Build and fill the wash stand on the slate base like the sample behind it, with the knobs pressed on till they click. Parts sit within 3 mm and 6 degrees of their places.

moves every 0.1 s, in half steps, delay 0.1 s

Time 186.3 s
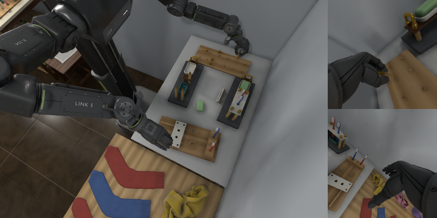C566 R484660298500600500589500454081t513490603i518589604m503590605r489590602l476588586e407566301 L595720436500600500407500538010t513474604i520452605m505451605r491464548l482465543e505662472

L424384472498524500500t500489497m500506498
L407396463498530502500
L392412457498536502500t501489497
L383428453500540502500
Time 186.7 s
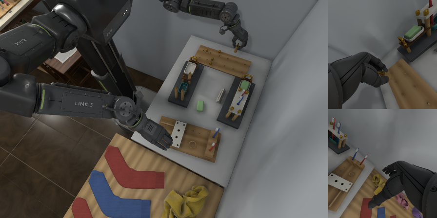C566 R484660298500600500589500454081t513490603i518589604m503590605r489590602l476588586e407566301 L584701431501600500413501549009t512473604i520452605m505451605r491464547l482465543e500664481

L376442450500544502500e483488558
L372456448500548502500e495472566
L368468449498550502500e501466565
L366480447499552504500e495478545
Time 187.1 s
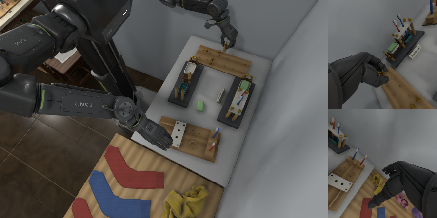C566 R484660298500600500589500454081t513490603i518589604m503590605r489590602l476588586e407566301 L565690423502600501427501568009t512473604i520452605m505451606r491464547l482465543e496663491

L364492448499552504500
L365504445498550502500
L365516445498548502500
L369532447498546502500
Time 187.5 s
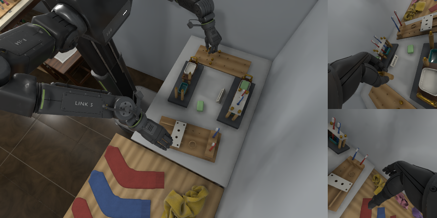C566 R484660298500600500589500454081t513490603i518589604m503590605r489590602l476588586e407566301 L542688414501600500450500586009t512473604i520452605m505451606r491464547l482465543e494660497

L372550448498544502500
L387568456498538502500
L407584463498530502500
L435586474500522500500
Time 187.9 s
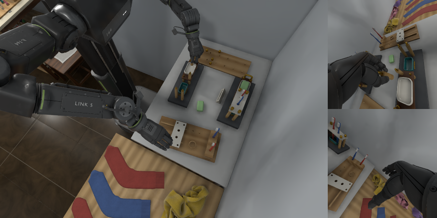C566 R484660298500600500589500454081t513490603i518589604m503590605r489590602l476588586e408566301 L521695405501600500473500596009t512473604i520452605m505451606r491464547l482465543e489664496

L459578486500516500500
L481558495
L492538499
L498518500
